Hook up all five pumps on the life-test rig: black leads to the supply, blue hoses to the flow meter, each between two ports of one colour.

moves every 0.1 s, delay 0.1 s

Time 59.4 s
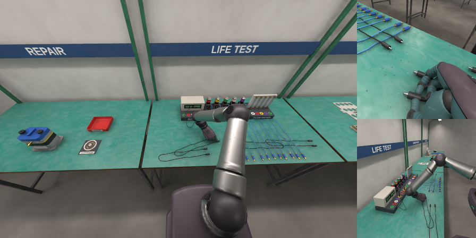C548 R569698379546587517536500407001t518534606i519556607m507544565r491541558l479541552e563595340

R500471499t501511494i503488493
R500460499t500507496i502492496m500501499l500501499
R500453499t500506497i501494497r500501499
R500458499e503474488
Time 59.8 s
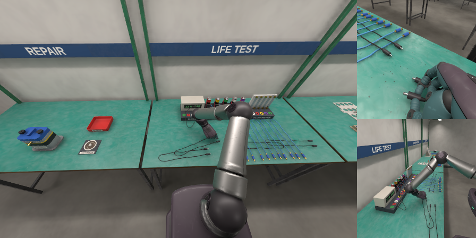C548 R569690379546587517536500407001t518534606i519556608m507545563r490542556l478542551e563588337

R501473499
hold
hold
hold
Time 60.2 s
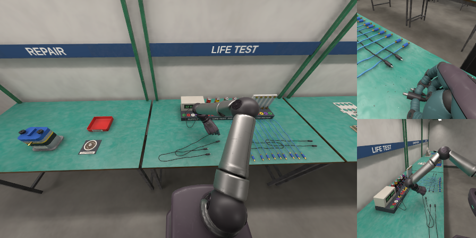C548 R569679379546587517536500407002t518534606i519556608m507545563r490543556l478542550e564582334

R498494502498506505500
R497488504497513509500
R496484506496517512500
R496484506496518513500
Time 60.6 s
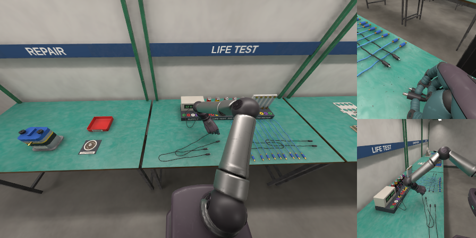C548 R568678380543589513530500405002t518534606i519556608m507545563r490543556l478542550e565582334

R495485507497519514500
R494486507498519514500
R494487507499519514500
R494488506500518514500
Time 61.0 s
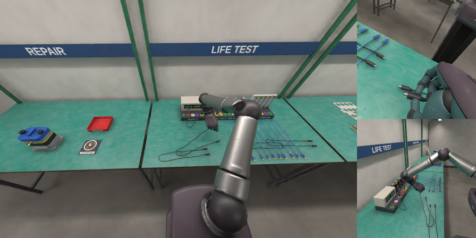C548 R566673382529596501508499400002t518534606i519556608m507545563r490543556l478542550e568585334

R493489507500518515500
R492490507501518515500
R492492507502519514500
R491493507503519514500
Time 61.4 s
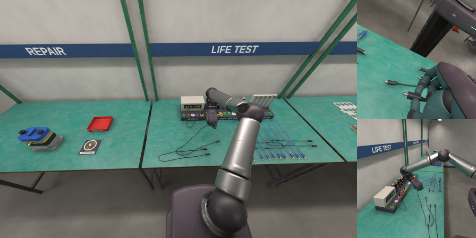C548 R563669384512599497485498401002t518534606i519556608m507545563r490543556l478542550e572588333

R491494507503519514500
R491495508504518514500
R491496508505518513500
R490496508506518513500e521507490
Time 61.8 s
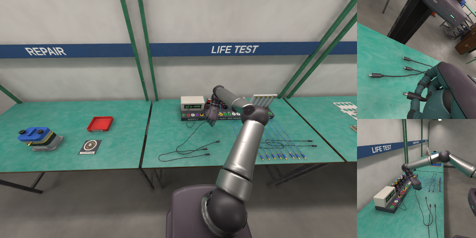C548 R559667387495600500464498407002t518534606i519556608m507545563r490543556l478542550e577590331

R490497509506519513500
R490498509507519513500
R490499510508519512500t500505497i502493496
R490499510509518512500t500507496i502491495
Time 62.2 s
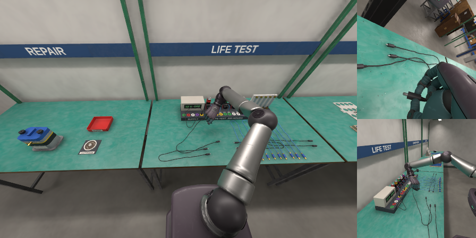C548 R555666391481598510444497417002t518534606i519556608m507545563r490543556l478542550e585592327

R490500510509518511500t500508495i502490494
R490501511509518511500t500510495i501489494
R490502512510519510500t501511494i502488493
R490502512511519510500t501513493i503487492
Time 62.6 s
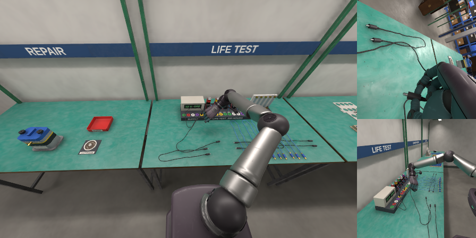C548 R551666396472593525428497431002t518534606i519556608m507545563r490543556l478542550e592592321

R490503512512519509500i503486491
R490503513512518509500
R490504514512518508500
R491504515513518507500
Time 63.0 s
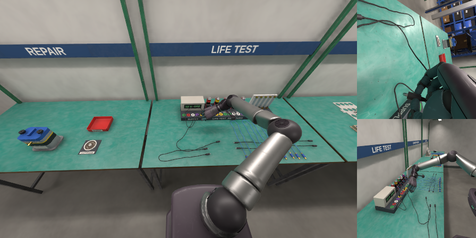C548 R547667402470585544414496449002t518534606i519556608m507545563r490543556l478542550e599593314

R491505516513519506500
R491505516514519506500
R492506517514518505500t502514492
R493506518514518504500
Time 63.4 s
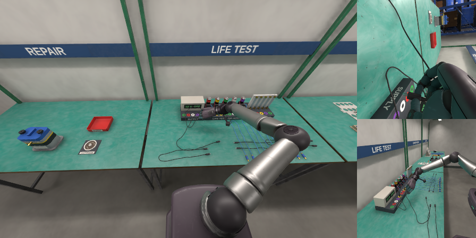C548 R545669408476575562405495469002t518534606i519556608m507545563r490543556l478542550e604597309

R493507519514518503500
R493507520515519503500
R493507521515519502500
R494508521515519501500
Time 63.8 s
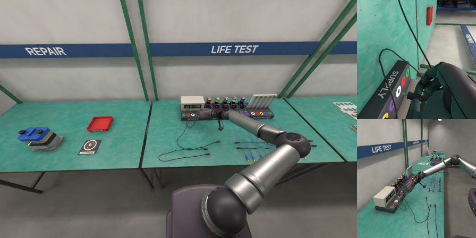C548 R543671416488562578401494489001t518534606i519556608m507545563r490543556l478542550e608604306

R495508523514519500500
R496509524514518500500
R496508525511513499500
R497508524507508499500
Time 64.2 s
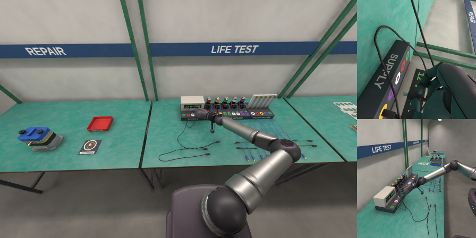C548 R542673425507548588401494511001t518534606i519556608m507545563r490543556l478542550e609618307

R498504517t501512494i502487493
R499502508t500508496i501491496
Rt500506497i501492497
Rt500507496i501492496
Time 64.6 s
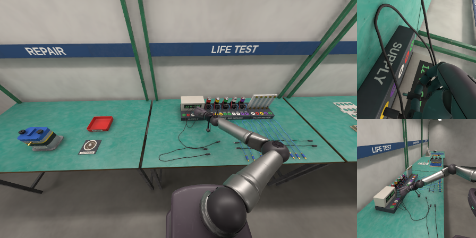C548 R542675431513542590402494518002t518534607i519556608m507545563r490543556l478542550e607625310

hold
hold
hold
hold
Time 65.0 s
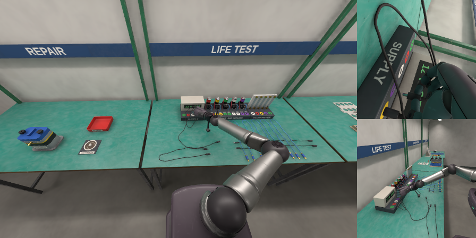C548 R542675432513542590402494518002t517534607i519556609m507545563r490543556l478542550e606625310

R499498500
hold
hold
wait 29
R498506499500500501500
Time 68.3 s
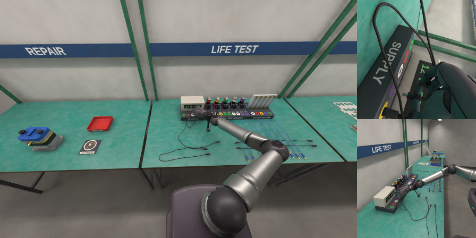C548 R541675432513542590402494518002t517534607i519556609m507545563r490543556l478542550e606625311

R497512498499500502500
R497513498
R499510499499500502500
R499507499
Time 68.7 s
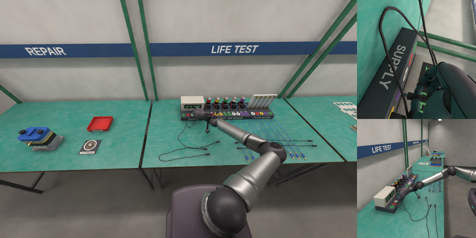C548 R541678432513543589402492518002t517534607i519556609m507545563r490543556l478542550e606628311

R500505499
R500503499
R500503499t501509496i501490495
R500503499t501508496i501491495
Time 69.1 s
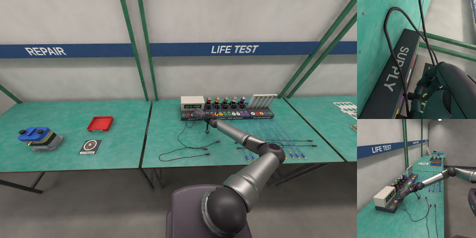C548 R541680432512544589402491518002t517534607i519556609m507545563r490543556l478542550e606630310

Rt502509495i502490494
R500503500t502511494i502488493
R500503501t503512494i503487493
Rt503514493i502486492
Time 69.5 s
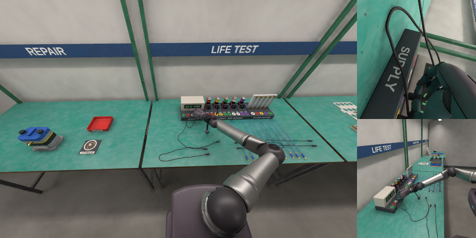C548 R541681432512544589402491518002t516534607i521556609m507545563r490543556l478542550e606631311

R500503499t503515492i500485490
hold
hold
hold
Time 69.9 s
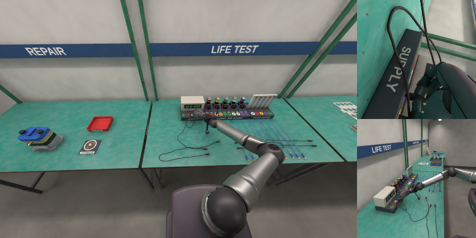C548 R541681432512544589402491518001t515534607i519555609m507545563r490543556l478542550e606631311

R500501499
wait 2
R501504499t504518490i503482488l500500501
R503506498t506526482i506476480m500500501r500500501
R504508498t506528480i506474478
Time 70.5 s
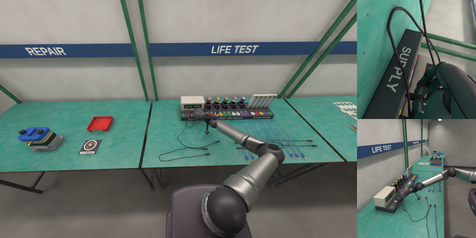C548 R541681432512544589402491518001t515534606i519556609m507545563r490543556l478542551e606632311

R504509499
R504510500m500500499r500501500
R504511501
R507512500
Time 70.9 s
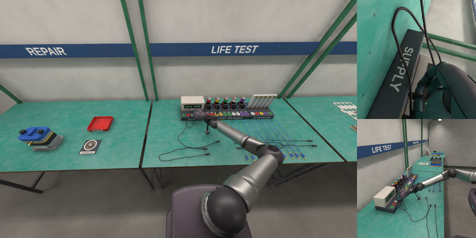C548 R541682432512544589402491518000t514536605i518557609m507545563r490543556l478542551e606633310

R509510498
R507509494
R504510492i508470476
R500510495
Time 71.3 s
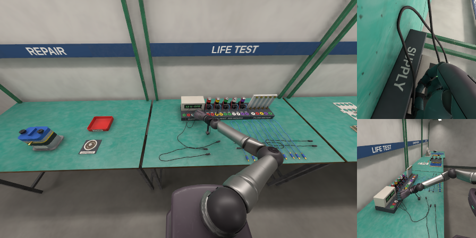C548 R543684431512544589402491518000t513539605i518560610m507545562r490543556l478542551e606635309

R497510498
R500510502
R504510504
R507510501
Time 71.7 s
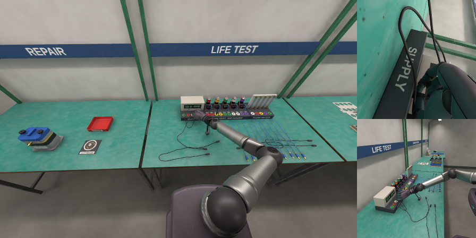C548 R542684432512544589402491518000t512540605i518560610m507545562r490543556l478542551e606635310

R508509498
R503504497
R497499497t509522483i508468476
R495498497t508515489i506475483m500499503r500499501l501499501
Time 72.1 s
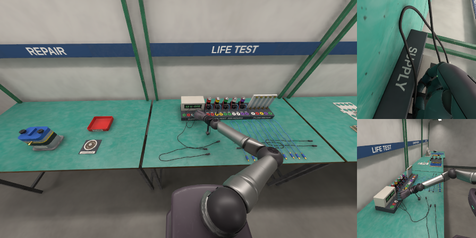C548 R543684431512544589402491518000t512540605i518561610m507545562r490543556l478542551e606635309

R496498497t505501498i502491494m500498507r500499504l501498505
Rt504491502i500504498m499500508r500496507l501498507
R499499497t504489503i499507498m499501507r500498507l500499504
R500499498500500500500t503489503i499508499m500500505r500499505
